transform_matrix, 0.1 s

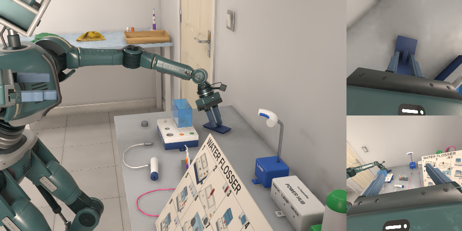R 322 -363 408, 83 54 -13, 54 -84 -4, 110. L 690 310 28, 38 -24 -89, -56 -83 -1, 28. Base. Camera 750 -1146 696, -15 90 -40, 99 16 -1
right matrix: 0.130 0.543 0.829 0.322 0.037 -0.839 0.543 -0.363 0.991 -0.040 -0.129 0.408; gripper: 0.110
left matrix: 0.740 -0.557 0.377 0.690 -0.500 -0.831 -0.244 0.310 0.449 -0.008 -0.893 0.028; gripper: 0.028
base: 0.000 0.000 0.000

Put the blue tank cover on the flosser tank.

left matrix: 0.740 -0.558 0.376 0.689 -0.502 -0.830 -0.245 0.309 0.449 -0.007 -0.894 0.028
